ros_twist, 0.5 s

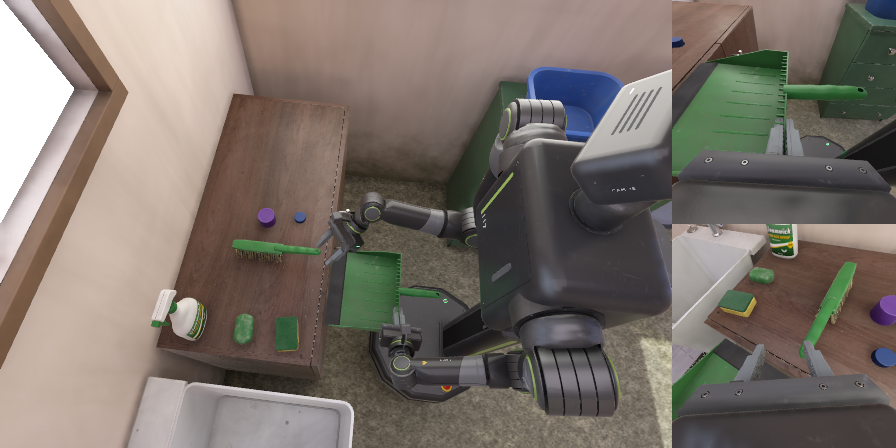R 483 -92 973, 57 45 -68, 55 -83 -8, 55. L 246 41 892, 2 -85 -53, -100 0 -4, 3. Camera 423 306 2028, 3 -43 -90, -99 -11 2

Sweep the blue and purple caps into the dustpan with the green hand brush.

right_twist: {linear: {x: 0.193, y: -0.019, z: -0.037}, angular: {x: 0.12, y: 0.01, z: -0.65}}
right_gripper: {position: 0.055}
left_twist: {linear: {x: 0.001, y: 0.000, z: 0.000}, angular: {x: 0.00, y: 0.00, z: 0.00}}
left_gripper: {position: 0.000}
